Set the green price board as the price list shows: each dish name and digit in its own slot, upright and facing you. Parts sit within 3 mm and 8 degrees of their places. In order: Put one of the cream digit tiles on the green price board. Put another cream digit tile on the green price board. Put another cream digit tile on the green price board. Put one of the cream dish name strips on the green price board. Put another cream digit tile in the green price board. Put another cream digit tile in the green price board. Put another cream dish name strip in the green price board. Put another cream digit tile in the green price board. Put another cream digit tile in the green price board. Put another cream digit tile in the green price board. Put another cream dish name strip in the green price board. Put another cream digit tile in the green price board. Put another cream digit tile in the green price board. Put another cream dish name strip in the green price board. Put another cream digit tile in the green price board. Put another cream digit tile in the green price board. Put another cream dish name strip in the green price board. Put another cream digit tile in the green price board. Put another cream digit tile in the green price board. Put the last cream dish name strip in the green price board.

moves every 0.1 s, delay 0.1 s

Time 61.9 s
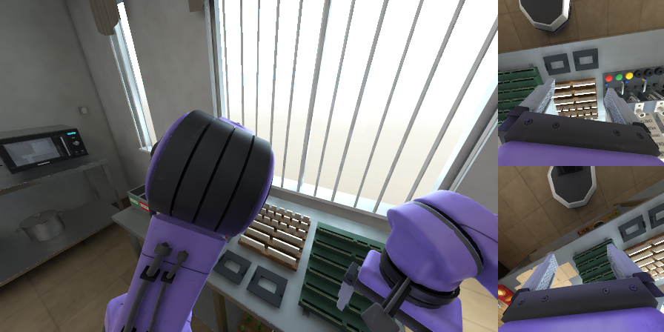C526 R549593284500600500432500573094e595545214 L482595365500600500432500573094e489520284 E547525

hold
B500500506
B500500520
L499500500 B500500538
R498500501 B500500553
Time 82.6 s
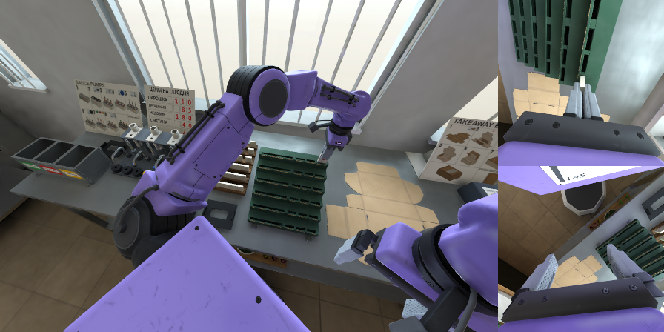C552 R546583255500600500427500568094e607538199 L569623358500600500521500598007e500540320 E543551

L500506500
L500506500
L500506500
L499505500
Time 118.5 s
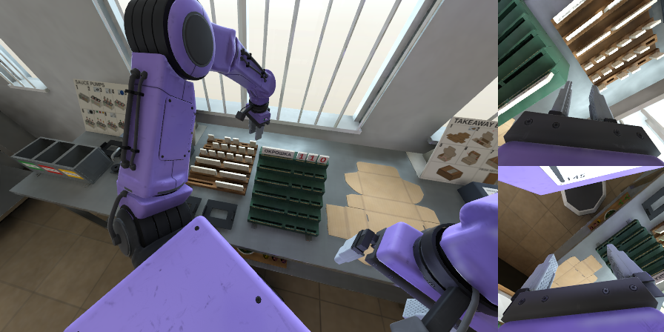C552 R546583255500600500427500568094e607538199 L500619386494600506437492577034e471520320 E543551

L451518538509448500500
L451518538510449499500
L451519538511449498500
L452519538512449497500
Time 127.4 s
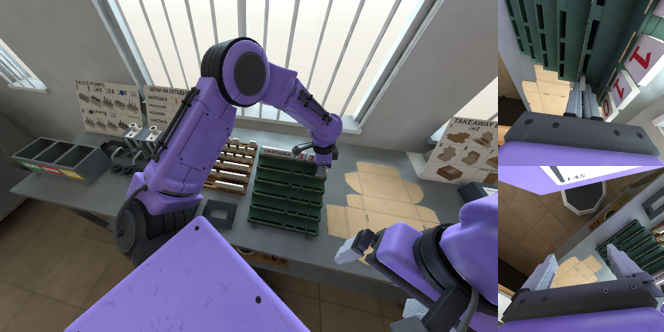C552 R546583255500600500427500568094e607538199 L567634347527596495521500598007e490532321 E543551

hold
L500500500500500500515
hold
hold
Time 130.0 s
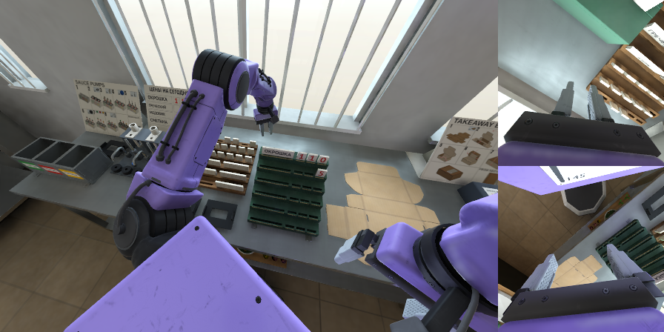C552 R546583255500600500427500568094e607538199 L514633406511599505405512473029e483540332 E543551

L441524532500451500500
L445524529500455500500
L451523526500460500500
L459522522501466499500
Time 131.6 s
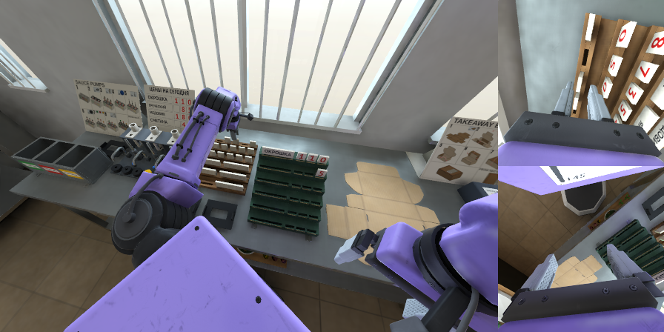C552 R546583255500600500427500568094e607538199 L477657426503599512479512403029e473564345 E543551

hold
L500505501
L501510501
L501518502
L501522503500499500500
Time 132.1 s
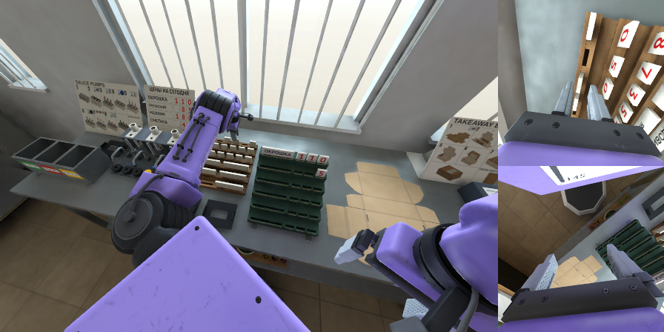C552 R546583255500600500427500568094e607538199 L476658426503599512479512403029e473566345 E543551

L500520502
L500513502
L500506501
hold
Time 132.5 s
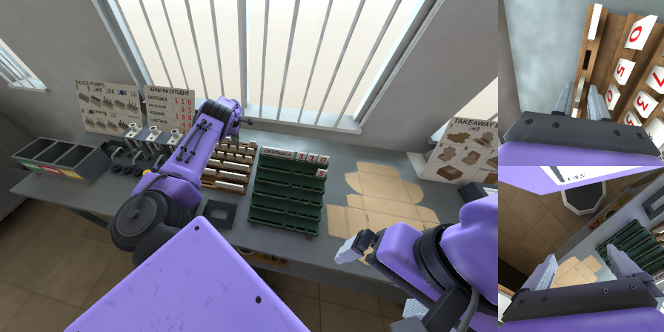C552 R546583255500600500427500568094e607538198 L477665427502599512480512403029e473573346 E543551

hold
hold
L500500500500500500471
hold
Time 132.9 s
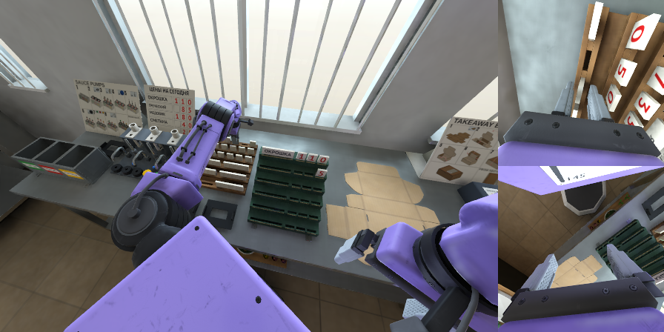C552 R546583255500600500427500568094e607538199 L477666427502599512480512403029e472573346 E543551

hold
hold
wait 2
L500494500
L500488499
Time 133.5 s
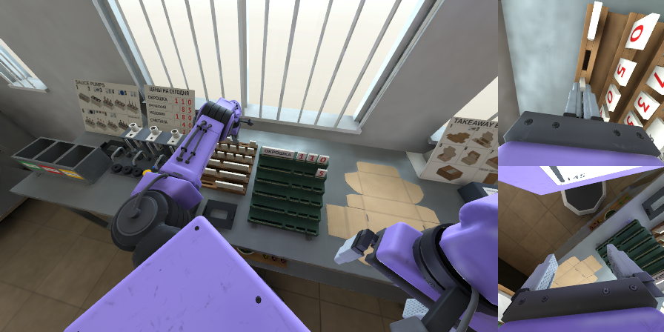C552 R546583255500600500427500568094e607538199 L477666427502599511480512403007e472573346 E543551

L501479498501501500500
L504475497501503500500
L512472492500511501500
L522471487499519503500
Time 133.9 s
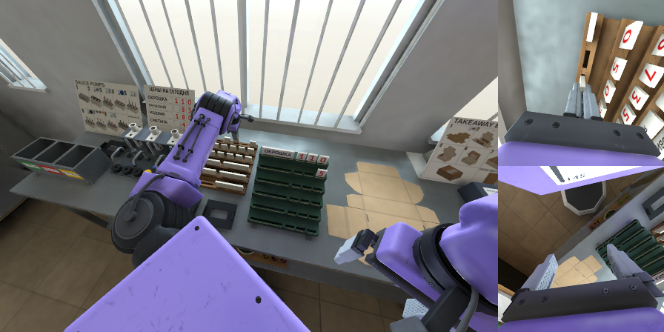C552 R546583255500600500427500568094e607538199 L477660427503599513479513403007e473566345 E543551

L534469480499530504500e520468486
L544467475499539505500
L552465470499547506500
L557464466498551506500
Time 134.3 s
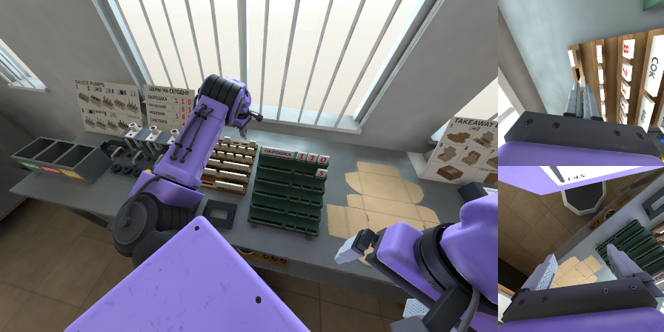C552 R546583255500600500427500568094e607538199 L491647419503599511441511420007e480554340 E543551

L558465463498553506500
L556465461498554505500
L554466459498554505500
L552465457498554504500
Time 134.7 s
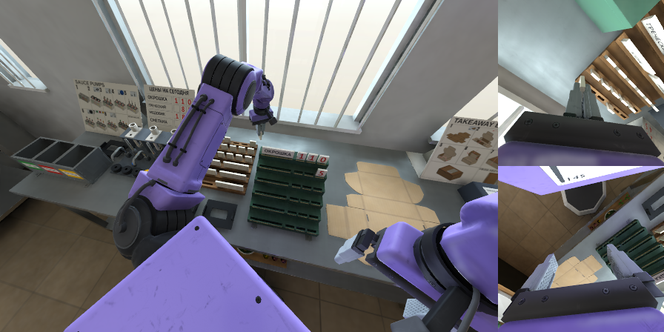C552 R546583255500600500427500568094e607538199 L512633406502600509403504476007e486542331 E543551

L550465454498554504500
L548465452498555504500
L545465449498555504500
L543465447498554503500
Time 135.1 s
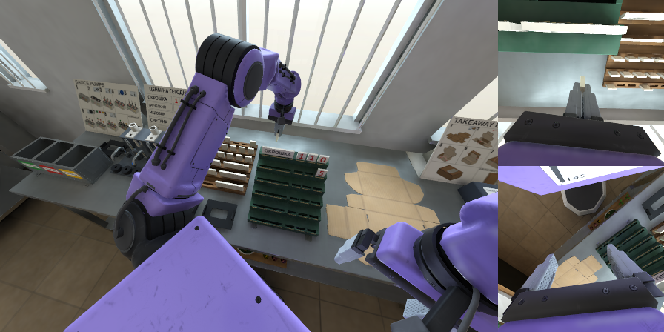C552 R546583255500600500427500568094e607538199 L530620389501600506410498544007e489531322 E543551

L540465445497554503500
L538467443497554502500
L535473444497553502500
L533482446498550502500
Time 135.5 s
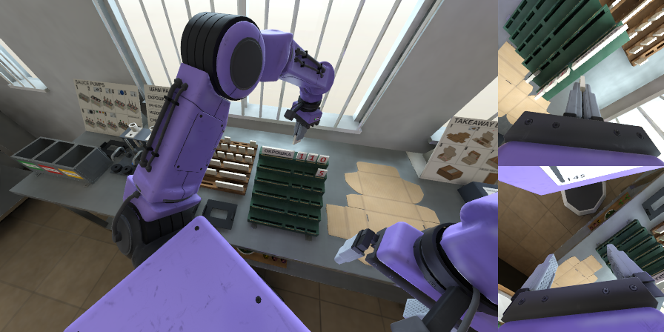C552 R546583255500600500427500568094e607538199 L545608369501600503459497591007e488524314 E543551

L528499452498543501500
L524516460498535501500
L516534473498525500500
L510544484499515500500
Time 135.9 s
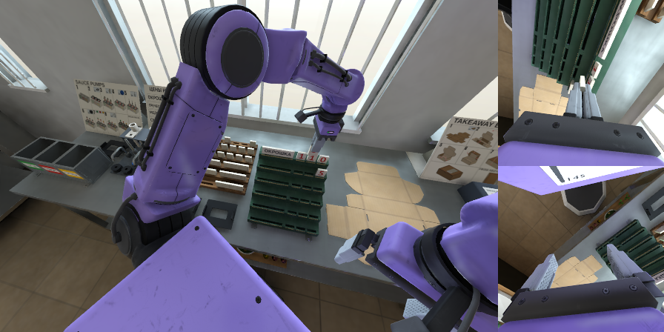C552 R546583255500600500427500568094e607538199 L555609352500600501512499599007e488522311 E543551

L504544493499507499500
L502538497
L500526499
L500516500501500500500
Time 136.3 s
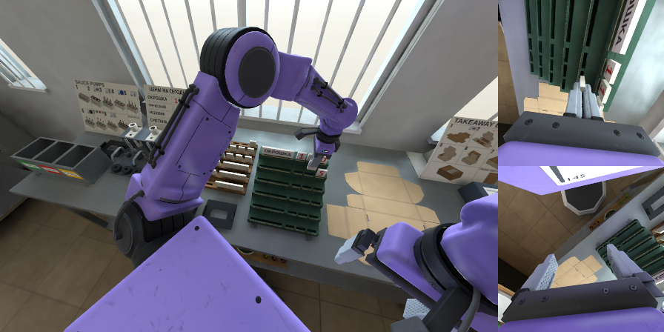C552 R546583255500600500427500568094e607538198 L557624349500600500521500598007e493527313 E543551

L499508500
hold
hold
hold
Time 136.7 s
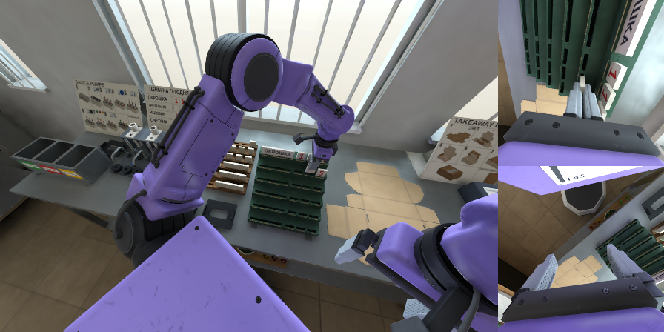C552 R546583255500600500427500568094e607538199 L557627349500600501521499598007e494528314 E543551

hold
L500501500
L500503500
L500506500
L500506501
L500507500
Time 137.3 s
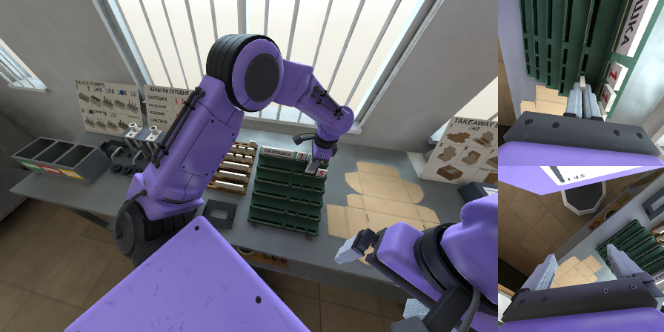C552 R546583255500600500427500568094e607538199 L557628349500600500521500598007e495529314 E543551

L500506500
L500507500
L500506500
L500506500
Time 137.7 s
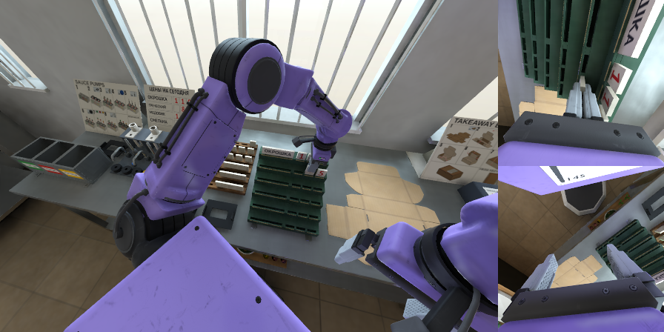C552 R546583255500600500427500568094e607538199 L557631349500600500521500598007e495530315 E543551

L500506500
L500505500
hold
hold
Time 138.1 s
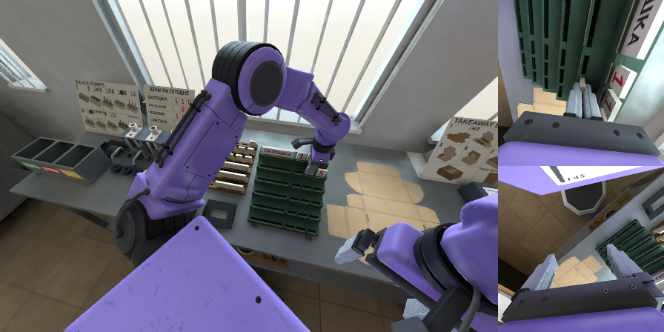C552 R546583255500600500427500568094e607538199 L557633349500600500521500598007e496531315 E543551

hold
L499501500500500500515
hold
hold
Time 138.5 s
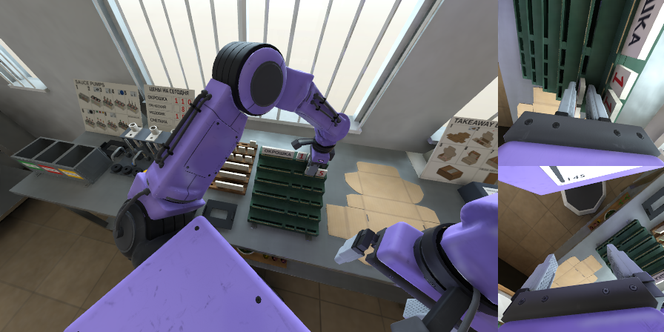C552 R546583255500600500427500568094e607538199 L557634349500600501521499598022e496531315 E543551

hold
L500496500
L500491499
L499482499500499500500
L496472499500496500500
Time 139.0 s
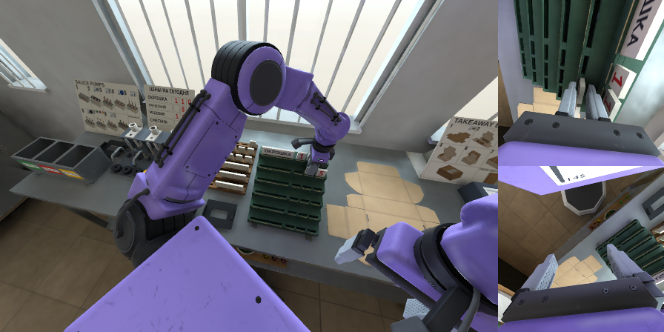C552 R546583255500600500427500568094e607538199 L557632349500600501521499598022e496530315 E543551

L488468499500487500500
L476473497499475500500
L465483495499463500500
L457494494499454500500
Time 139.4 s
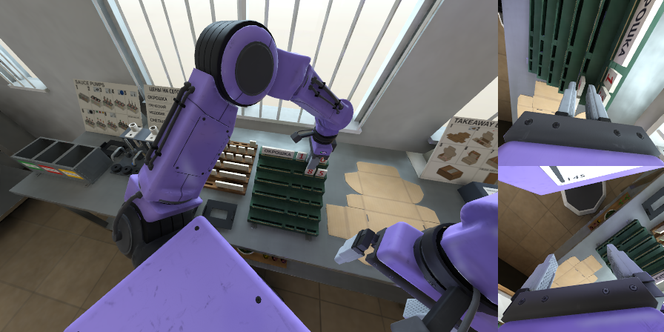C552 R546583255500600500427500568094e607538199 L552622348500600501506499600022e491524311 E543551

L452502494500449501500e491479472
L451508495500447501500e494483473
L452509497500447501500e496487476
L452510500500447500500e497491481
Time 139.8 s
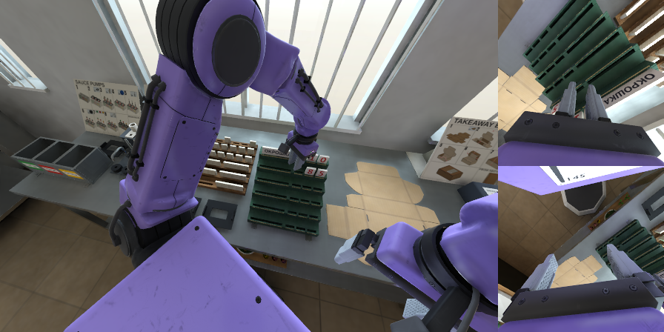C552 R546583255500600500427500568094e607538199 L538621346500600500453500588022e486516302 E543551

L453510504500447500500
L453511507500448500500
L454510510499448500500
L455510512499448501500
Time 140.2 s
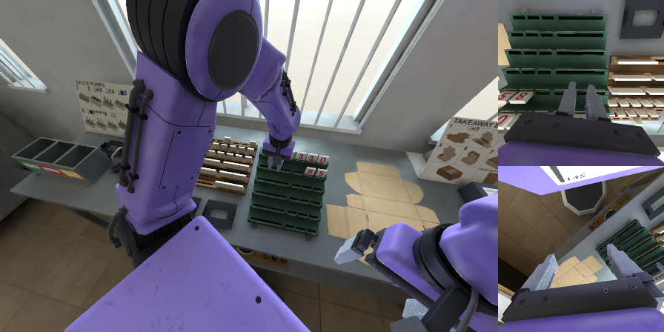C552 R546583255500600500427500568094e607538199 L518626347501600501405500530022e485513296 E543551

L456510515500447501500
L457511518500448501500
L458511522500448500500
L458512525500448500500
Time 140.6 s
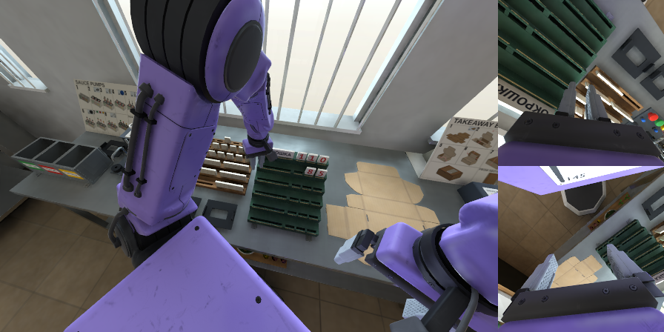C552 R546583255500600500427500568094e607538199 L503629351500600500404500471022e486514297 E543551

L459517526500449501500
L461524525500451501500
L468533521501459501500
L476540516501469500500
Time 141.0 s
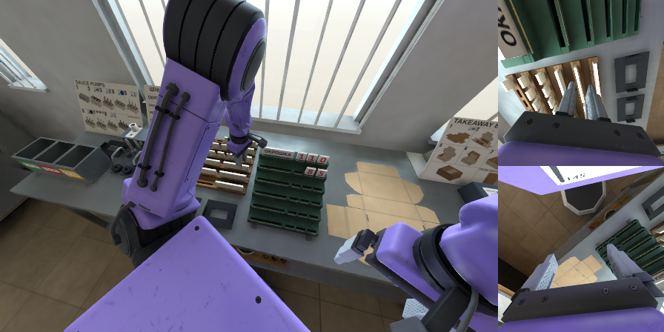C552 R546583255500600500427500568094e607538199 L486636361500600499450500413022e488519306 E543551

L485542510501481500500
L492538505500490500500
L497530502e503519518
L500520500e503513511
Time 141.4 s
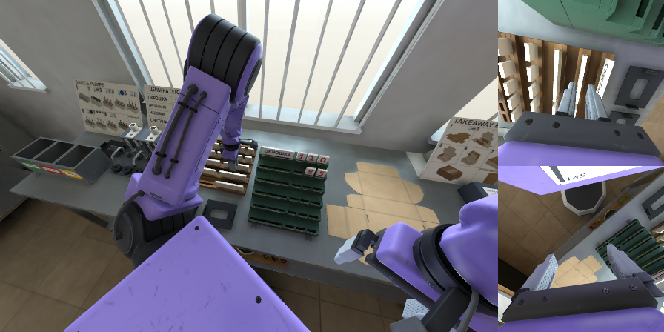C552 R546583255500600500427500568094e607538198 L479649366500600500479500402022e488527319 E543551

L501511500
hold
L500502500
hold
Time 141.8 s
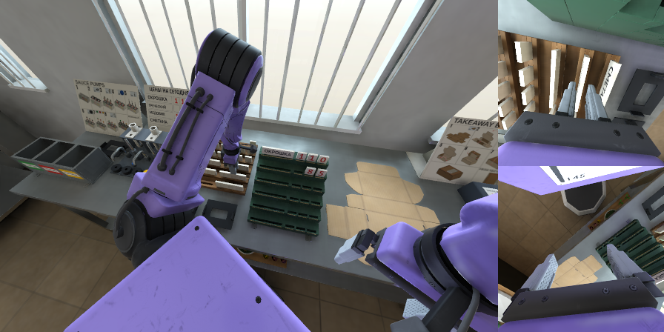C552 R546583255500600500427500568094e607538199 L479656366500600500480500402022e488531322 E543551

hold
hold
L500505499
L499510499
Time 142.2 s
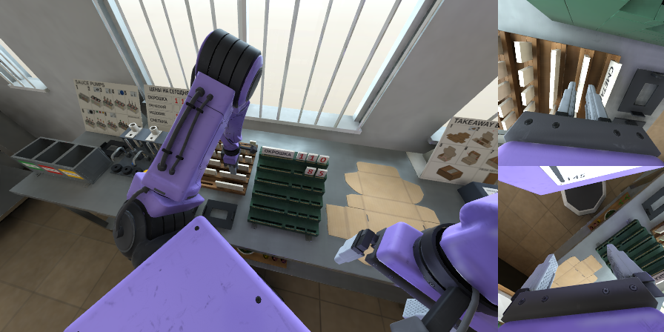C552 R546583255500600500427500568094e607538199 L479657366500600500480500402022e488531322 E543551

L498518499500501500500
L498522500
L499520499
L500514500501500500500
